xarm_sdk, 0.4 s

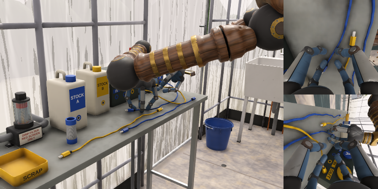R 662 -105 95, 12 89 -43, 74 21 64, 44, tips 0 -32 179, 32 0 178, 0 32 179, -31 0 179. L 665 61 20, 0 0 -100, -75 -66 0, 44, tips 0 32 179, 32 0 179, 0 -32 179, -32 0 179. Base. Camera -87 1067 462, 57 -77 -29, -80 -60 2
right.set_servo_cartesian([662.4, -104.7, 94.7, 124.2, -39.6, 148.8])
right.set_gripper_position(193)
right.move_thumb(0.0, -32.2, 178.5)
right.move_index(31.5, -0.2, 178.4)
right.move_middle(0.0, 31.7, 178.6)
right.move_ring(-31.5, 0.3, 178.5)
left.set_servo_cartesian([664.8, 60.5, 19.6, -179.9, 0.0, -48.5])
left.set_gripper_position(192)
left.move_thumb(0.0, 32.2, 178.8)
left.move_index(31.8, 0.1, 179.0)
left.move_middle(0.2, -31.7, 178.5)
left.move_ring(-31.7, 0.3, 178.5)
base.move(0.0, 0.0, 0.0)

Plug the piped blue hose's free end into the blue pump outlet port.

right.set_servo_cartesian([662.1, -104.4, 94.9, 124.2, -39.6, 148.8])
right.set_gripper_position(192)
right.move_thumb(0.0, -31.6, 178.6)
right.move_index(30.9, -0.2, 178.0)
right.move_middle(0.1, 31.1, 178.1)
right.move_ring(-31.4, 0.2, 178.0)
left.set_servo_cartesian([665.1, 60.5, 19.8, -179.8, -0.2, -48.5])
left.set_gripper_position(189)
left.move_thumb(0.0, 31.2, 178.8)
left.move_index(32.1, 0.2, 179.1)
left.move_middle(0.0, -31.2, 178.5)
left.move_ring(-31.4, 0.2, 178.7)
